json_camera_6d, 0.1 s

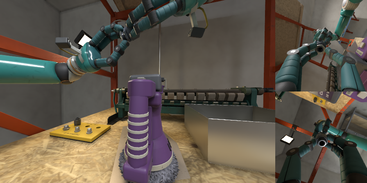R -4 -152 222, -88 32 34, -18 44 -88, 20, tips 0 -18 144, 12 21 146, -12 16 146. L -41 -133 238, 88 -31 -35, 21 94 -28, 19, tips 0 18 145, 12 -18 147, -12 -16 146. Base. Camera 1105, 0 -100 -1
{"right": {"position": [-0.004, -0.152, 0.222], "rotation": [0.431, 0.839, 0.333, -0.179, 0.441, -0.880], "gripper": 0.020, "thumb": [0.000, -0.018, 0.144], "index": [0.012, 0.021, 0.146], "middle": [-0.012, 0.016, 0.146]}, "left": {"position": [-0.041, -0.133, 0.238], "rotation": [-0.417, -0.173, -0.892, 0.211, 0.936, -0.280], "gripper": 0.019, "thumb": [0.000, 0.018, 0.145], "index": [0.012, -0.018, 0.147], "middle": [-0.012, -0.016, 0.146]}, "base": [0.000, 0.000, 0.000]}

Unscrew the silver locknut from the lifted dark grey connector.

{"right": {"position": [-0.004, -0.152, 0.220], "rotation": [0.477, 0.532, 0.699, 0.043, 0.781, -0.623], "gripper": 0.005, "thumb": [0.000, 0.004, 0.134], "index": [0.012, -0.003, 0.136], "middle": [-0.012, 0.002, 0.141]}, "left": {"position": [-0.041, -0.133, 0.236], "rotation": [-0.457, -0.591, -0.664, -0.007, 0.749, -0.662], "gripper": 0.004, "thumb": [0.000, 0.011, 0.142], "index": [0.012, -0.011, 0.144], "middle": [-0.012, -0.012, 0.144]}, "base": [0.000, 0.000, 0.000]}
